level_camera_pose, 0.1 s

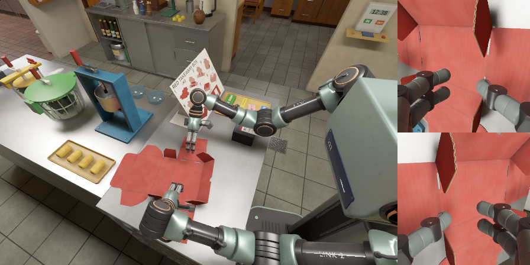R -40 699 499, -13 82 -56, -14 -57 -81, 29, tips 0 -23 145, 12 23 147, -12 23 147. L -90 697 272, 10 82 56, -15 57 -81, 30, tips 0 23 145, 12 -23 147, -12 -23 147. Base. Camera 796, -1 76 65, 100 1 0
R490675375487582444486443419029t500500500i500500500m500500500 L478674318510582556485557419030t500500500i500500500m500500500 B500500500

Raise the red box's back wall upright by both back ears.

R477675377482581445490443419030t500499500 L465675320506582558482558420030t500500499
